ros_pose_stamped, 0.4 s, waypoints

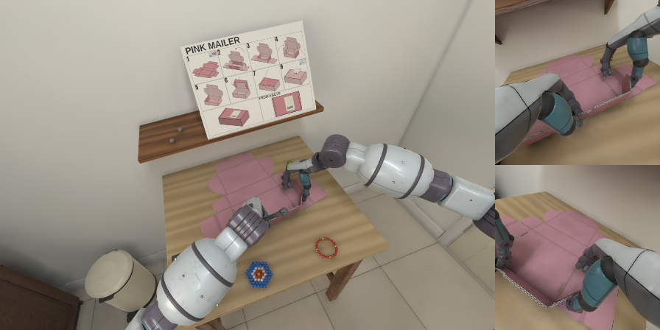R 771 -166 827, -21 20 -96, 95 29 -15, 71, tips 21 11 153, 30 104 155, 6 103 154. L 685 -5 834, -4 -31 -95, -100 -4 6, 0, tips 22 -46 152, 29 -63 152, 6 -65 153. Base. Camera 293 122 1551, 68 -16 -71, -33 -94 -11
right_pose: {position: {x: 0.7710, y: -0.1660, z: 0.8266}, orientation: {x: -0.597, y: -0.788, z: -0.017, w: 0.147}}
right_gripper: {position: 0.0715}
right_thumb: {thumb_x: 0.0211, thumb_y: 0.0114, thumb_z: 0.1531}
right_index: {index_x: 0.0296, index_y: 0.1035, index_z: 0.1549}
right_middle: {middle_x: 0.0056, middle_y: 0.1030, middle_z: 0.1543}
left_pose: {position: {x: 0.6851, y: -0.0045, z: 0.8337}, orientation: {x: 0.714, y: -0.682, z: 0.094, w: 0.128}}
left_gripper: {position: 0.0000}
left_thumb: {thumb_x: 0.0218, thumb_y: -0.0457, thumb_z: 0.1519}
left_index: {index_x: 0.0287, index_y: -0.0633, index_z: 0.1523}
left_middle: {middle_x: 0.0059, middle_y: -0.0650, middle_z: 0.1529}
base: {forward: 0.0000, left: 0.0000, turn_left: 0.000}

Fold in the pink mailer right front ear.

right_pose: {position: {x: 0.7780, y: -0.1155, z: 0.8266}, orientation: {x: -0.496, y: -0.856, z: -0.003, w: 0.145}}
right_gripper: {position: 0.0700}
right_thumb: {thumb_x: 0.0214, thumb_y: 0.0130, thumb_z: 0.1531}
right_index: {index_x: 0.0296, index_y: 0.1039, index_z: 0.1549}
right_middle: {middle_x: 0.0056, middle_y: 0.1022, middle_z: 0.1542}
left_pose: {position: {x: 0.6846, y: -0.0044, z: 0.8244}, orientation: {x: 0.714, y: -0.683, z: 0.092, w: 0.125}}
left_thumb: {thumb_x: 0.0246, thumb_y: -0.0705, thumb_z: 0.1421}
left_index: {index_x: 0.0289, index_y: -0.0504, index_z: 0.1463}
left_middle: {middle_x: 0.0067, middle_y: -0.0573, middle_z: 0.1495}
base: {forward: 0.0002, left: 0.0003, turn_left: 0.000}
